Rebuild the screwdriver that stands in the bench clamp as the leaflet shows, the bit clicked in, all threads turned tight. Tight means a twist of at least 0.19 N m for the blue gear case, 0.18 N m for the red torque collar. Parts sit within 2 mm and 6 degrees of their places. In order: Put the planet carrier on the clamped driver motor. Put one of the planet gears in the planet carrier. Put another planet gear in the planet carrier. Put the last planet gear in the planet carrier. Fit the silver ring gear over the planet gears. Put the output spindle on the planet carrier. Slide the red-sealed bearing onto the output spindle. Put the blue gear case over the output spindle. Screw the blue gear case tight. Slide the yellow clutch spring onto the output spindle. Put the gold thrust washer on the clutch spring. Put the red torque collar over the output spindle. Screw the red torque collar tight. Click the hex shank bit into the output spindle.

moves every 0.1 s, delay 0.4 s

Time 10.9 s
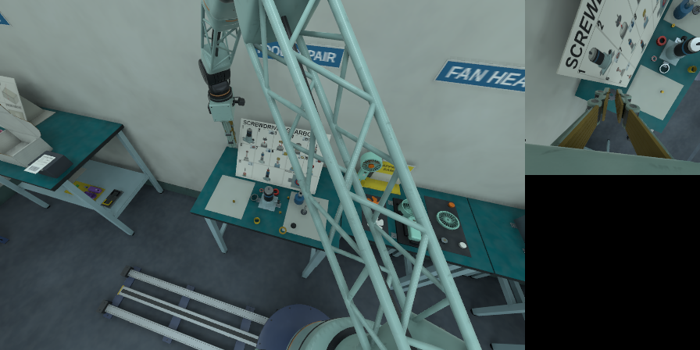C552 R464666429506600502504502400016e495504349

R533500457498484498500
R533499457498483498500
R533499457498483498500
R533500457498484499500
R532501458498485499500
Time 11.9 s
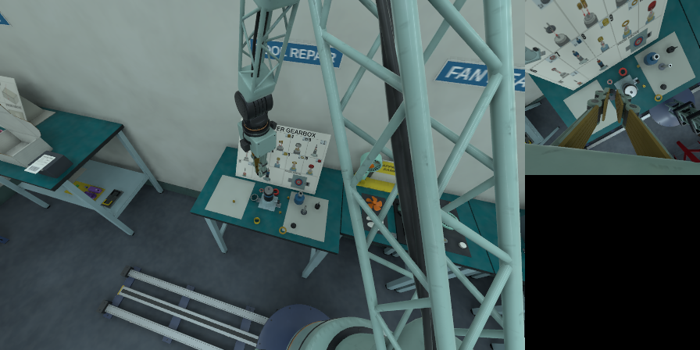C552 R498667384505600506559502419016e512477331

R502518498
R501512500499500500500
R500505500
hold
hold
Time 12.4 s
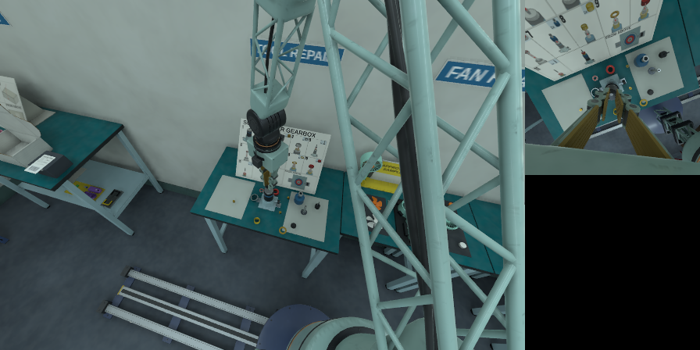C552 R505674374505600505569500428016e514479333

R500499500501500500500
hold
R500500500
hold
R500502501
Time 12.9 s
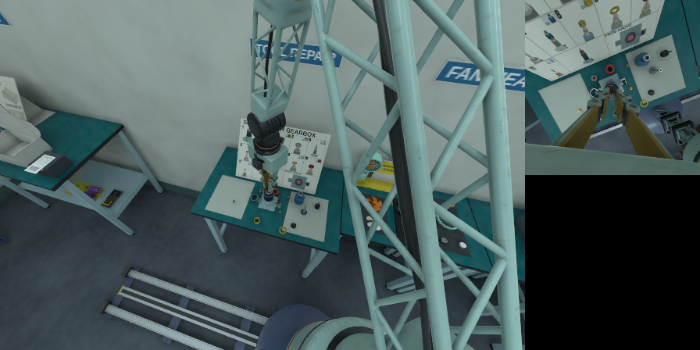C552 R505676374505600505569500428016e514480335

R501503501
R501506500
R500509500
R500510500
R500509500
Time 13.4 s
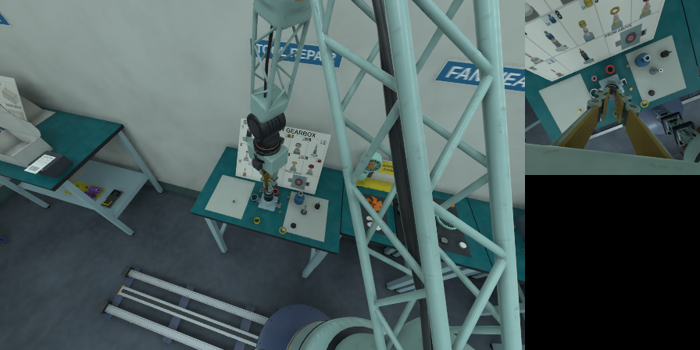C552 R505676375505600505569500428016e514480335

hold
hold
hold
R500500500499500500514
hold
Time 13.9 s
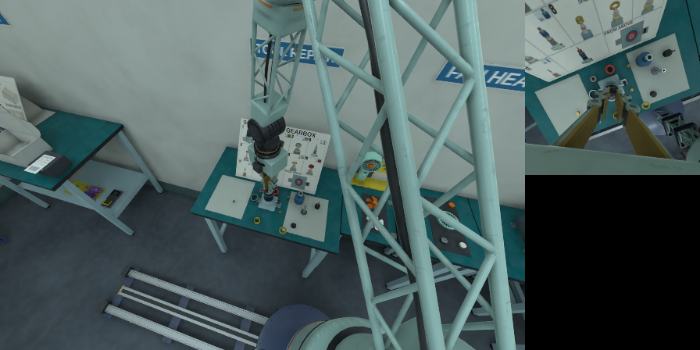C552 R506680375505600505569500428016e513483338

R500500500500500500500
hold
hold
hold
R500492500
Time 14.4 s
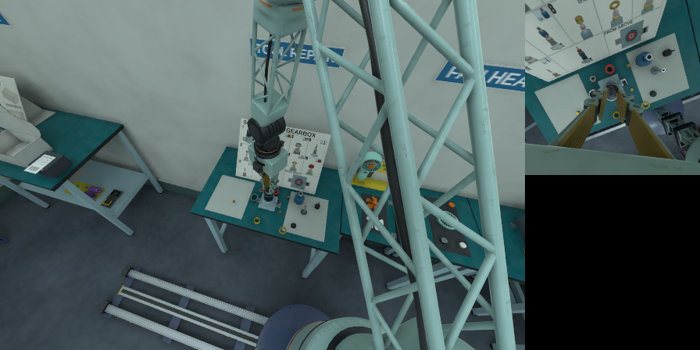C552 R506680375505600504569500428030e513483338

R499483500
R496474500500499500500
R491475501500498500497
R482487502499495500500
R472503502498492501500
R463520503498490501500
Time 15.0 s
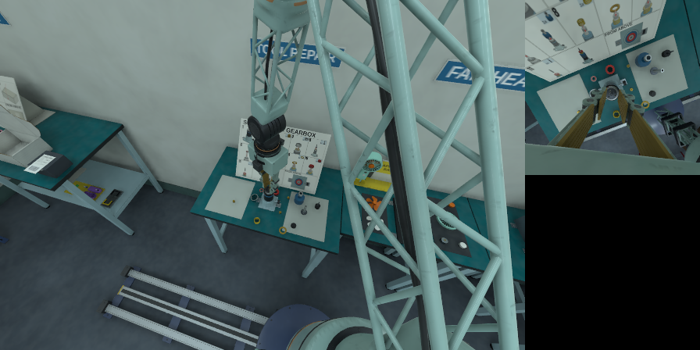C552 R506677375505600505569500428030e514480335

R458528503498489501500
R455532503498488502500
R455532503498488502500
R457531503499488503500
R459531503499488503500
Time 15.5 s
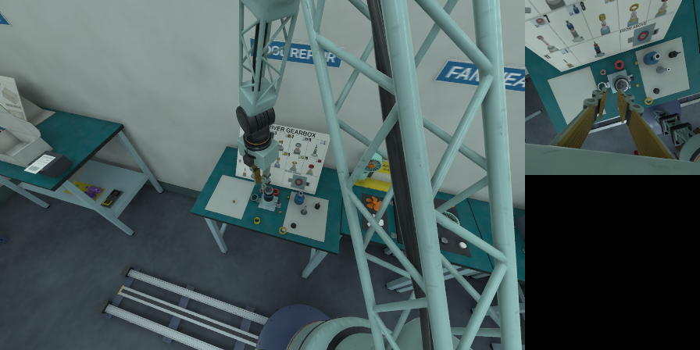C552 R493675376504600503578499437027e505482334

R466530503499490503500
R473529502500493503500
R483527501500496503500
R491524500
R497518500501499502500
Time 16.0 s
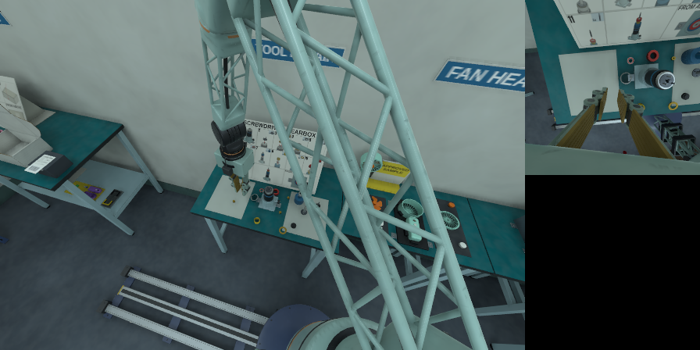C552 R471691377503600500589498455027e489498341

R500512499
hold
hold
hold
hold
